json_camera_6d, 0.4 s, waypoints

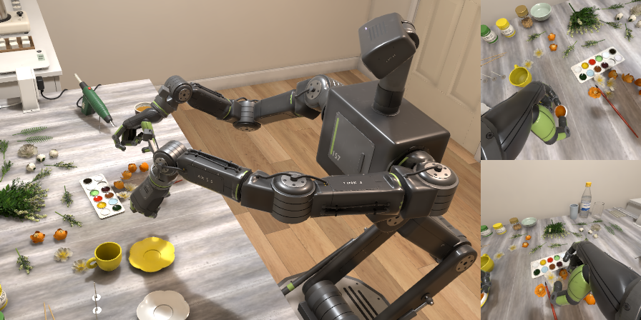R -301 -19 1458, -10 99 -4, -99 -10 5, 28, tips 16 17 106, 16 77 108, 6 44 74, -10 41 66, -21 39 60. L -225 115 1353, 15 39 91, 84 -53 9, 13, tips 17 -26 106, 18 -64 107, 6 -45 64, -10 -42 57, -22 -41 52. Camera 990, 7 -80 -59
{"right": {"position": [-0.301, -0.019, 1.458], "rotation": [-0.046, -0.047, -0.998, -0.994, -0.097, 0.051], "gripper": 0.028, "thumb": [0.016, 0.017, 0.106], "index": [0.016, 0.077, 0.108], "middle": [0.006, 0.044, 0.074], "ring": [-0.010, 0.041, 0.066], "little": [-0.021, 0.039, 0.060]}, "left": {"position": [-0.225, 0.115, 1.353], "rotation": [-0.522, -0.752, 0.402, 0.840, -0.535, 0.092], "gripper": 0.013, "thumb": [0.017, -0.026, 0.106], "index": [0.018, -0.064, 0.107], "middle": [0.006, -0.045, 0.064], "ring": [-0.010, -0.042, 0.057], "little": [-0.022, -0.041, 0.052]}}

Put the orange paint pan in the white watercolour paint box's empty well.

{"right": {"position": [-0.340, -0.025, 1.501], "rotation": [-0.154, 0.234, -0.960, -0.980, -0.158, 0.119], "gripper": 0.029, "thumb": [0.016, 0.017, 0.107], "index": [0.016, 0.076, 0.108], "middle": [0.006, 0.044, 0.074], "ring": [-0.010, 0.041, 0.066], "little": [-0.021, 0.039, 0.060]}, "left": {"position": [-0.235, 0.138, 1.376], "rotation": [-0.276, -0.686, 0.674, 0.961, -0.217, 0.173], "gripper": 0.009, "thumb": [0.016, -0.028, 0.104], "index": [0.018, -0.059, 0.106], "middle": [0.006, -0.045, 0.064], "ring": [-0.010, -0.043, 0.057], "little": [-0.021, -0.041, 0.053]}}
